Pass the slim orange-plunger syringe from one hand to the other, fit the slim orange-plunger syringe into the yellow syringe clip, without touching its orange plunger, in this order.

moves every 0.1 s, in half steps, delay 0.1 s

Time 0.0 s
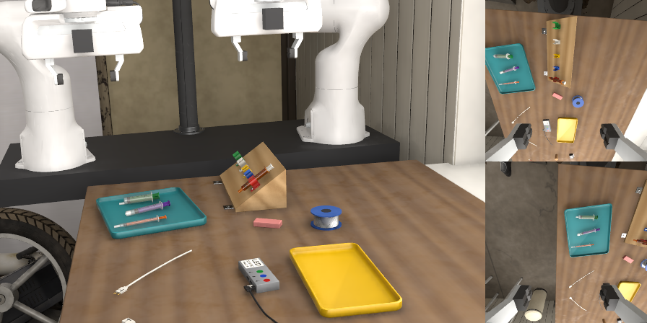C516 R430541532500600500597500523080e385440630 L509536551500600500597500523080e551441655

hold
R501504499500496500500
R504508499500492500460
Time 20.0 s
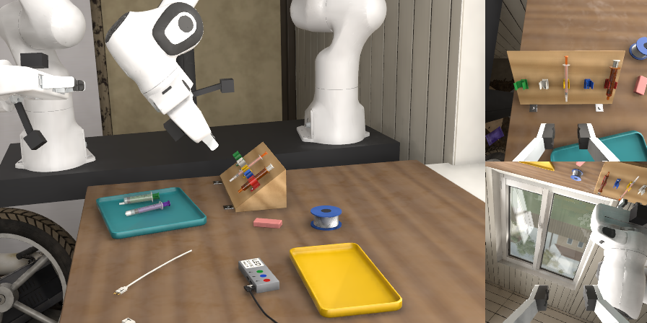C516 R429540522600500498502526597040e372446598 L482578561557582509516500401026e520464625

hold
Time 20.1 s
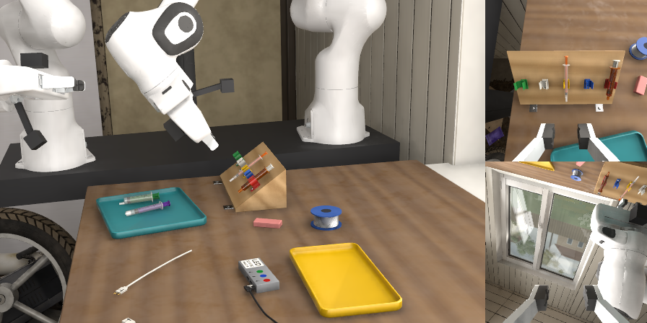C516 R429540522600500498502526597040e372446598 L482578561557582509516500401026e520464625

done
